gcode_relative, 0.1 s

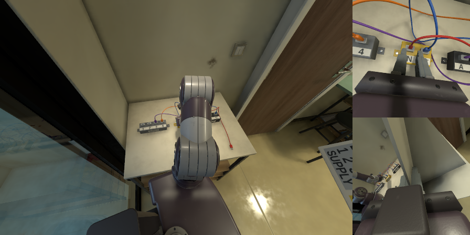R 467 -265 333, 43 87 -22, 72 -48 -49, 7. L 171 525 85, 13 66 -74, 98 -17 2, 24. Base. Head 70 52. Camera -33 71 739, 21 58 -79, 94 -34 0

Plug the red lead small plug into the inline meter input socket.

T1 G91 G1 X-0.2 Y-0.4 Z0.0 A0.0 B0.0 C0.0 S0.0
T2 G91 G1 X6.1 Y-10.2 Z15.5 A-2.2 B-1.4 C-0.1 S23.6
